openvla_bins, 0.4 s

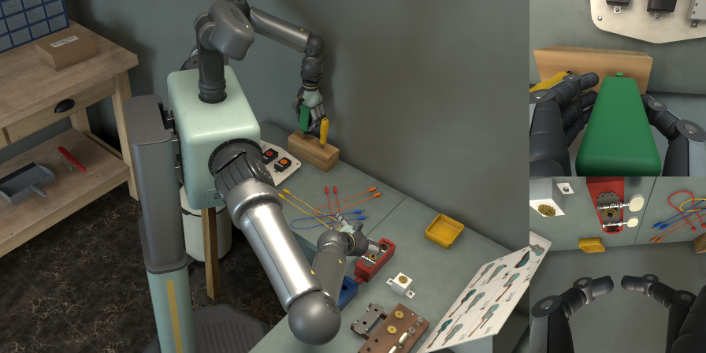R 289 180 1586, 51 4 86, -76 -44 48, 7, tips 0 -14 129, 23 103 129, 0 11 131, -23 103 129. L 156 -203 2055, -3 76 65, -74 -45 49, 45, tips 0 32 145, 23 -30 146, 0 -30 146, -23 -30 146. Base. Camera 1346, 2 -75 -66

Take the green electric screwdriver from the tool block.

128 128 128 128 128 128 15 128 128 128 128 128 128 128 128 128 128 128 128 128 131 131 128 128 128 90 128 127 128 128 128 128 128 128 128 128 128 128 128 128 128
